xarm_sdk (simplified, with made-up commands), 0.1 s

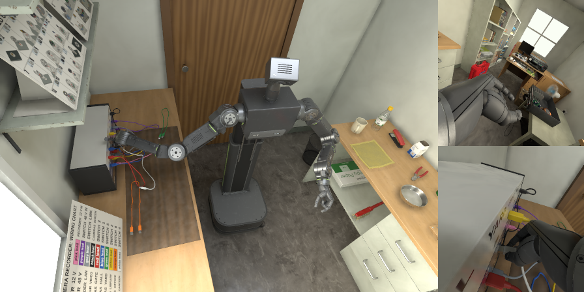R -93 -811 128, -3 -44 -90, -100 7 0, 0, tips 8 32 104, 13 51 106, 5 38 53, -8 36 47, -19 35 43. L 501 182 202, 56 -74 -37, -76 -64 11, 13, tips 13 -21 104, 13 -57 105, 5 -36 63, -8 -34 55, -18 -33 50. Base. Camera 945 -485 1282, -63 18 -76, 19 98 8
right.set_servo_cartesian([-93.3, -811.0, 128.2, -180.0, -26.5, -93.8])
right.set_gripper_position(0)
right.move_thumb(7.6, 31.9, 103.7)
right.move_index(13.2, 50.8, 106.1)
right.move_middle(5.1, 37.6, 53.2)
right.move_ring(-8.2, 35.9, 47.2)
right.move_little(-18.8, 35.3, 42.7)
left.set_servo_cartesian([500.9, 181.8, 202.1, 163.2, -67.1, -34.4])
left.set_gripper_position(136)
left.move_thumb(12.8, -21.2, 104.2)
left.move_index(12.7, -57.1, 105.2)
left.move_middle(5.4, -36.3, 62.6)
left.move_ring(-8.3, -33.9, 55.3)
left.move_little(-18.2, -33.1, 50.1)
base.move(0.0, 0.0, 0.0)

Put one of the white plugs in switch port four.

right.set_servo_cartesian([-90.9, -817.8, 127.2, -179.8, -26.2, -93.6])
right.move_thumb(17.0, 64.6, 85.4)
right.move_index(20.7, 15.4, 85.2)
right.move_middle(5.1, 38.3, 52.3)
right.move_ring(-8.4, 36.1, 47.4)
right.move_little(-18.5, 35.4, 42.6)
left.set_servo_cartesian([500.8, 181.4, 202.2, 163.1, -67.0, -34.4])
left.set_gripper_position(141)
left.move_index(12.6, -56.9, 105.2)
left.move_middle(5.3, -37.1, 61.9)
left.move_little(-18.0, -33.3, 49.2)
